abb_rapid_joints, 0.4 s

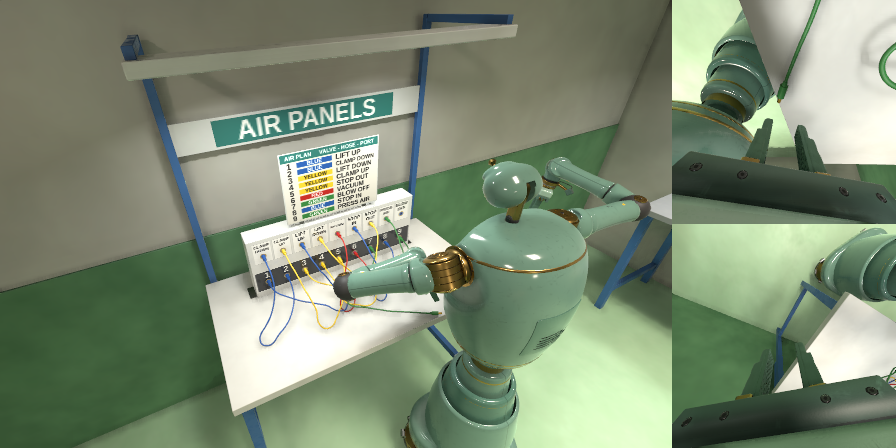R joints 94 105 -76 115 137 -110 6, 323 -498 277, 15 14 -98, -64 77 1, 31. L joints 64 48 -88 140 93 -81 -4, 233 85 102, -20 -39 -90, 90 -44 -1, 31. Torso joints 339. Base. Camera -477 803 1079, 76 -33 -55, -42 -90 -4
T_ROB_R: MoveAbsJ [93.7,105.2,-75.7,115.2,137.3,-109.6,6.5], vmax, fine, tool0;
T_ROB_R: g_MoveTo 31.5;
T_ROB_L: MoveAbsJ [63.7,48.4,-88.3,140.4,93.4,-81.2,-4.1], vmax, fine, tool0;
T_ROB_L: g_MoveTo 31.3;
Set_torso [339.2];
Set_base [0.0,0.0,0.0];

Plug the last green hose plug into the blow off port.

T_ROB_L: MoveAbsJ [63.0,47.5,-89.8,140.6,93.4,-82.3,-7.0], vmax, fine, tool0;
Set_base [0.1,0.0,0.0];
